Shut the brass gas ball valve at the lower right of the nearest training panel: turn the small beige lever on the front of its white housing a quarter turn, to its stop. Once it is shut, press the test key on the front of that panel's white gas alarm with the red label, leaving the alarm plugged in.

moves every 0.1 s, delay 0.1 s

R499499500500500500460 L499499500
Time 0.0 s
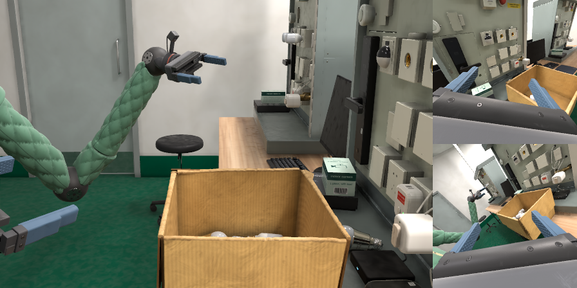C516 R449551374551507586579535450110e327630316 L502535557579507439441535427110e382631591

R506501503501501502460
R518506507504501504460
R532510511506502506477
R543514514509503509500 L499499501
R548516515509504510500
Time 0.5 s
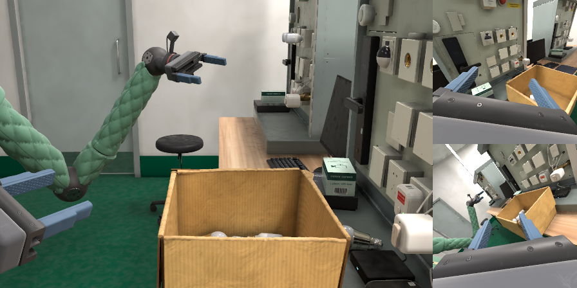C516 R459555377552505585575543451060e331631316 L502536557579507439441535427110e382631591

R549518515510504511500e535506510
R549518515510504511500e537507513
R550518515510504511500e537507515
R549517515509504510500e536506516 L498498500
R550518515509505511500e537506518
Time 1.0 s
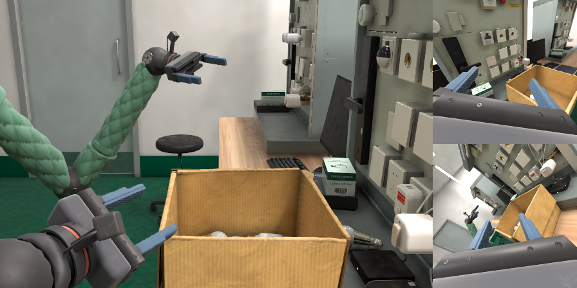C516 R485564385557501582562565456060e348633321 L502536557579507439441535427110e382631591

R550518514510505511500
R550518514510504511500
R549518514510504510500
R550518514510504511500
R549518514509504511500e537503527
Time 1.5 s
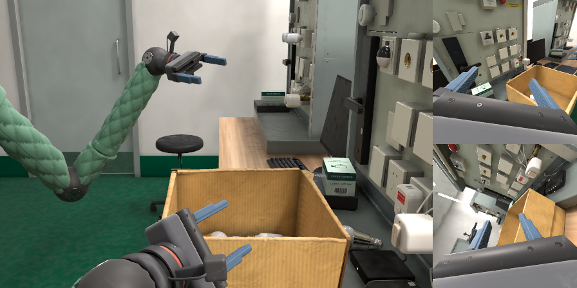C516 R512575393562498578545583466060e366636331 L502536557579507439441535427110e382631591

R549518514509504511500
R551518515510505511500
R550517515510505511500
R549517516510504511500
R550517516510504511500e539496532
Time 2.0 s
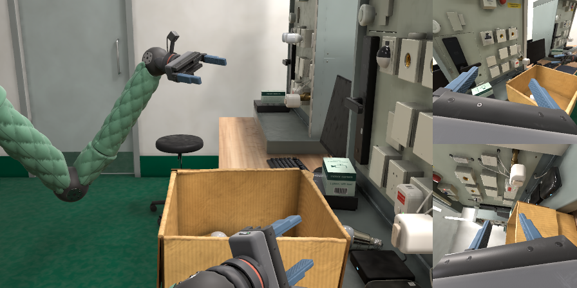C516 R539585401568498574525595479060e384636344 L502536557579507439441535427110e382631591

R549516517510504511500e539495533
R548515518509505510500e538492533
R545512518509504510500e536490531
R537509516507503508500
R527505513506503506500
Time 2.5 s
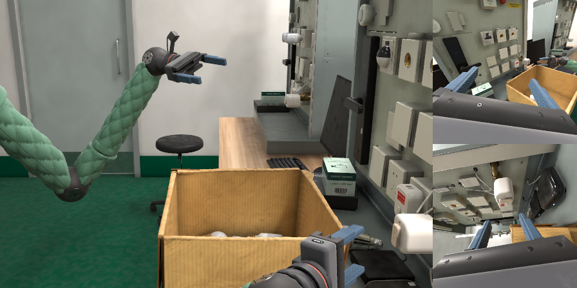C516 R564593411572499569506600495060e402633360 L502536558579507439441535427110e382631591

R517501509504502505500
R508500506502501503500
R503498502501501501500
R501499500 L499498499
hold
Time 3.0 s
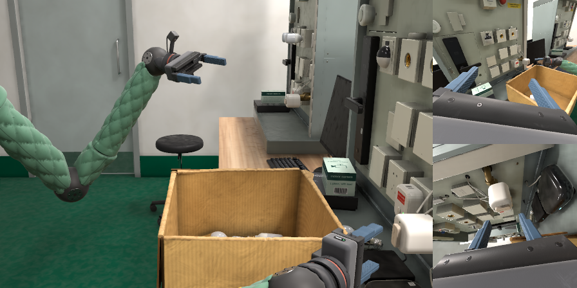C516 R571594415574500568500600500060e409631366 L502536557579507439441535427110e382631591

hold
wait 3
R498498498
R497497497
hold
hold
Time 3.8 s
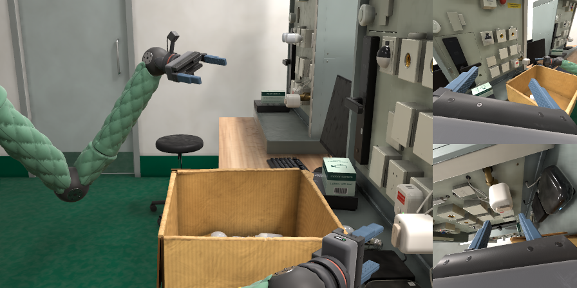C516 R571594415574500567500600500060e409631365 L502536557579507439441535427110e382631591

hold
R510497510
R520496520500501500500
R523496523
R519497519
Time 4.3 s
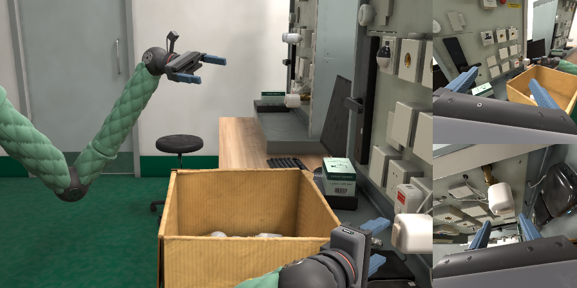C516 R576594420574500567500600500060e413629368 L502536558579507439441535427110e382631592

R513497512 L498498499
R507497506
R502499502
hold
L499498499
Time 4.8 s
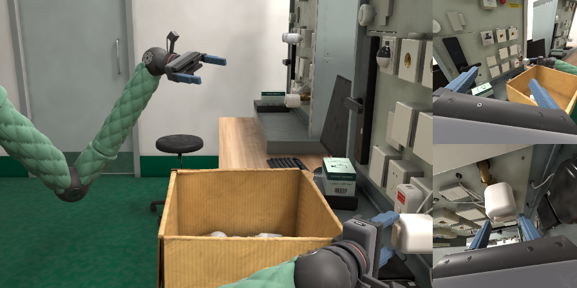C516 R582593425574500567500600500060e419626373 L502536558579507439441535427110e382631591

hold
hold
R499498499
hold
R499498500
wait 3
R499498499500500500460
R499498499500500500460
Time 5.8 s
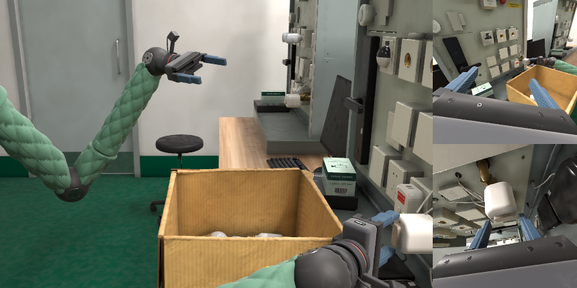C516 R582593426575500567500600500060e419625373 L502536558579507439441535427110e382631591

R499498499500500500460
R499499499500500500460
R499497499501500500460
hold
R499497499496500500500
R499497499488500500500e509490492
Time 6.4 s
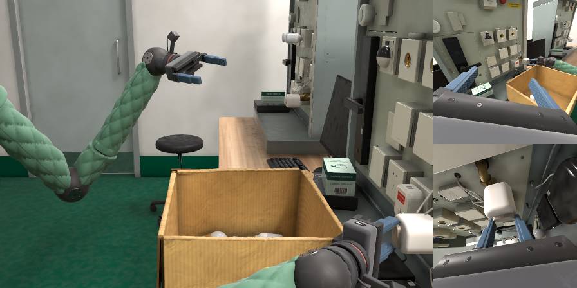C516 R582594426574500567500600500040e419625373 L502536558579507439441535427110e382631591

R499498499482500500500
R499497499481500500500
R499497499480500500500
R499497499480500500500
R499497499480499500500
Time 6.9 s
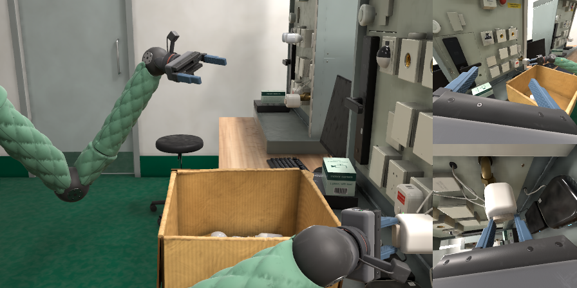C516 R582594425575520563499596471040e422620365 L502536558579507439441535427110e382631592

R499496499480499500500
R499496499480500500500
R499496499480500500500
R499496500480500500500
R499496500480500500500
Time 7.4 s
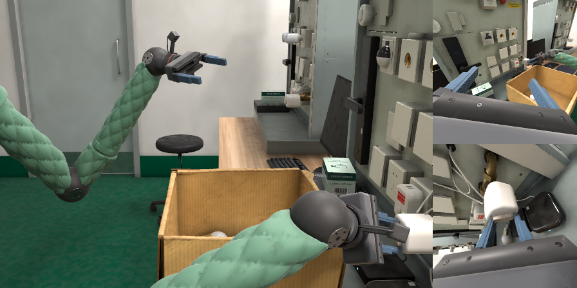C516 R582595425574542552498579438040e427612357 L502536558579507439441535427110e382631592

R499495500481500500500
R499495500480500500500
R499495500481499500500
R499495500480499500500
R499495501480499499500
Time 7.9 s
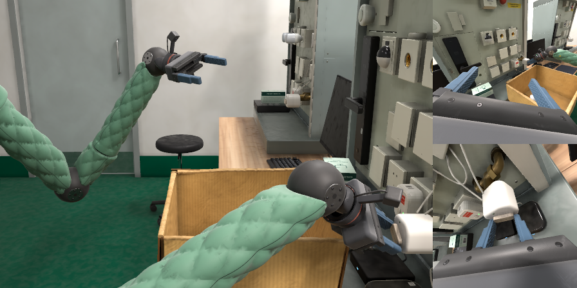C516 R582596424574559533497551414040e432603354 L502536558579507439441535427110e382631592

R499495501481500499500
R499494501481499499500
R499494501481499500500
R499494501480499500500e516479505
R499494502480499499500e519468498 L498498499
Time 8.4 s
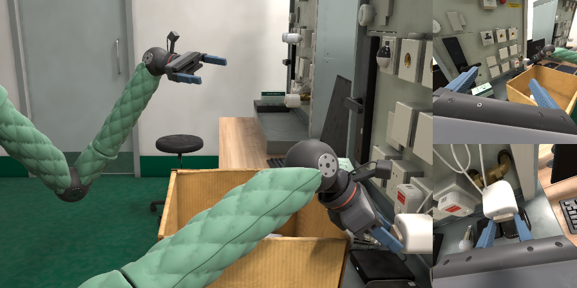C516 R582596423573568510497517402040e438595354 L502536557579507439441535427110e382631592

R499494502484499499500e516469496
Re510482500
hold
hold
hold
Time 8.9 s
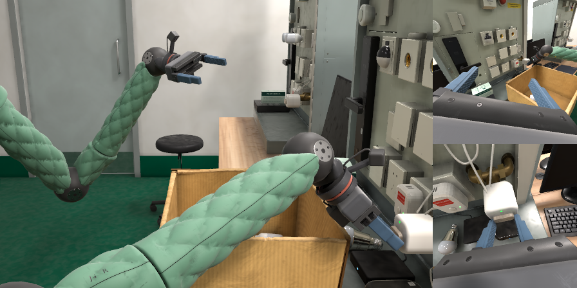C516 R582596423573569496497497400040e443585351 L502536557579507439441535427110e382631591

R499495503499499499514
R499495503499499499512
hold
hold
hold
R500500498 L499498498
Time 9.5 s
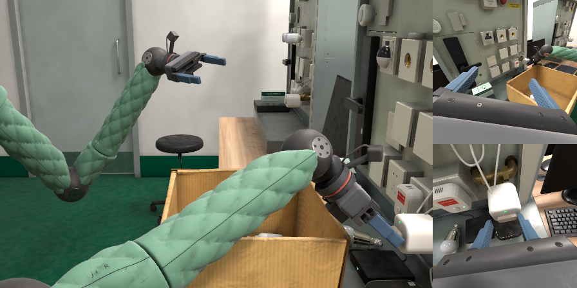C516 R582595424573568496498496400053e443585351 L502536558579507439441535427110e382631592

R497498499
R493493499
R487486503501500499500
R481479508501500498500 L499498499
R482478519501500497500
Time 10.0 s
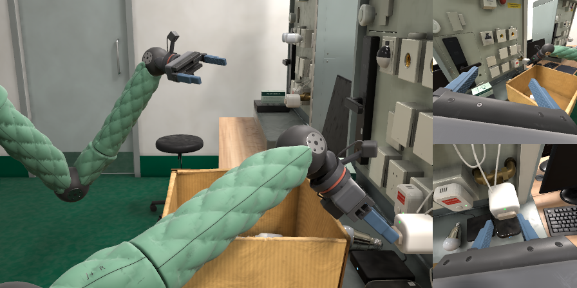C516 R578591425574567496498496400052e442585350 L502536558579507439441535427110e382631592

R492484533501500496500e512487511
R502491543502500495500e518482520
R507493545502500495500e520478523
R507497542502500496500e519481525 L498498499
R506496534501499496500e517480520
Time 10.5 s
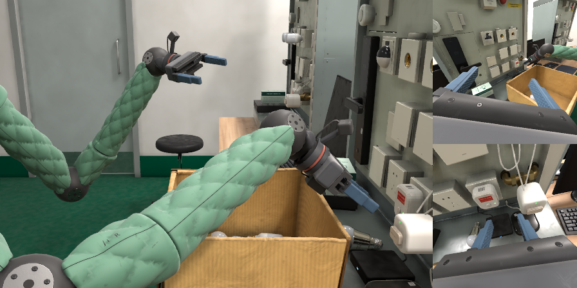C516 R577586444579562497497499400052e447579354 L502536558579507439441535427110e382631591

R504497523501499497500e512486516
R502496515e508492514 L499497498
R500498508 L499498498
R499499503
hold
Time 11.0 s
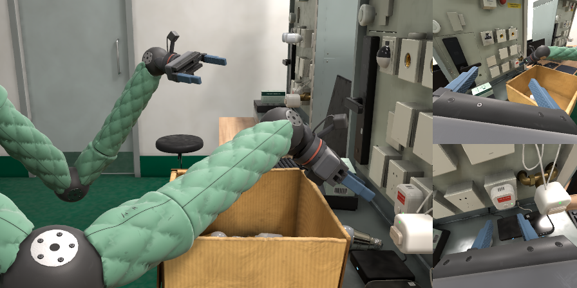C516 R579585454581559499498500400052e452572360 L502536557579507439441535427110e382631591

hold
hold
R507507498500500499460e506490506
R516515497500500499460e508487509
R521518496500500500460e507494515 L499498499
R521518497501500500466
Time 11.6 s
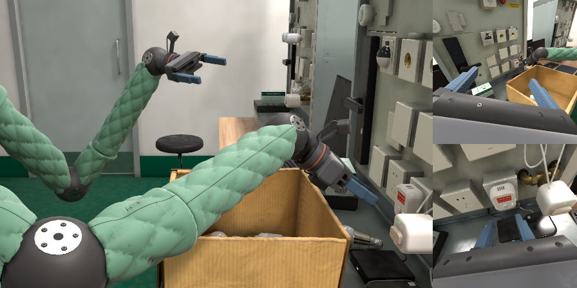C516 R583589454581558498498500400034e454569360 L502535557579507439441535427110e382631591

R518514498
R515510498 L498498499
R512506498
R509503498
R507500499
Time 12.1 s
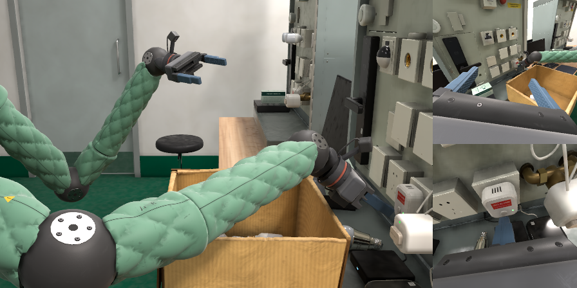C516 R592596453581558499498500400000e455570366 L502536558579507439441535427110e382631591

R506499499
R503498499
hold
hold
R496497499
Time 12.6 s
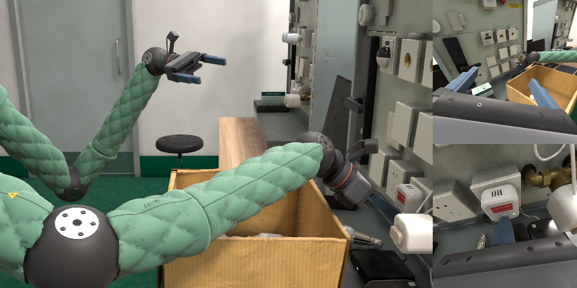C516 R595597453581559499498500400000e456570368 L502536558579507439441535427110e382631591

R491496499
R491496499
hold
hold
hold
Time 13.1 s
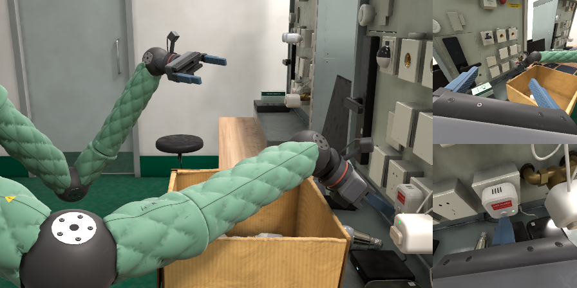C516 R592596453581558499498500400000e455570366 L502536558579507439441535427110e382631591

R487487499500500500540
R474476499500500500540
R466467500500500500540
R463465500500500500540
R461463500500500500540e498490484
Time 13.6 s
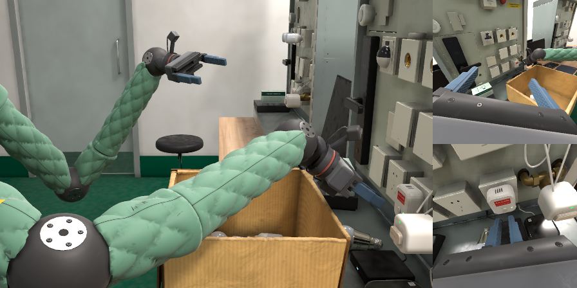C516 R584589453581558499498500400027e454569360 L502536557579507439441535427110e382631591

R463465500500500500540
R469469500500500500540
R476476500500500501525
R485486499
R494494499
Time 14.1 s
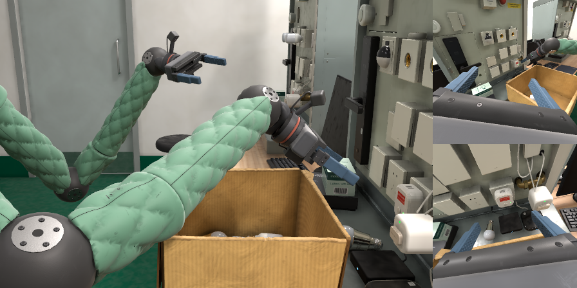C516 R567573453581558499498500400110e452564351 L502536558579507439441535427110e382631591

hold
R499498499
hold
hold
hold
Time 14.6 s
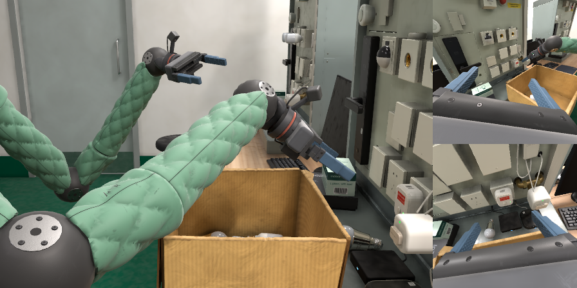C516 R566572453581559499498500400110e452564351 L502536557579507439441535427110e382631591

hold
hold
hold
hold
hold
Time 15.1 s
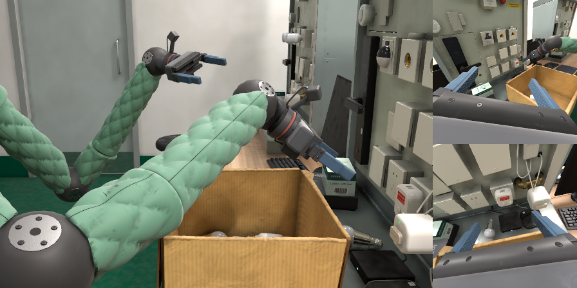C516 R566572453581559499498500400110e452564351 L502536558579507439441535427110e382631591

done
